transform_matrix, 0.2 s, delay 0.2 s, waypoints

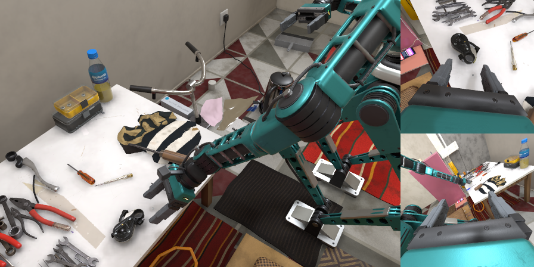R 320 -60 280, 18 97 -14, 93 -21 -30, 94. L 372 623 49, 44 60 -67, 81 -59 0, 68. Camera 15 894 771, 41 -56 -72, -81 -58 -1
right matrix: 0.319 0.930 0.180 0.320 0.076 -0.215 0.974 -0.060 0.945 -0.297 -0.139 0.280; gripper: 0.094
left matrix: 0.395 0.807 0.439 0.372 0.539 -0.590 0.601 0.623 0.744 0.000 -0.668 0.049; gripper: 0.068

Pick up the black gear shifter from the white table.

left matrix: 0.407 0.792 0.456 0.386 0.527 -0.611 0.590 0.646 0.746 0.000 -0.666 0.026
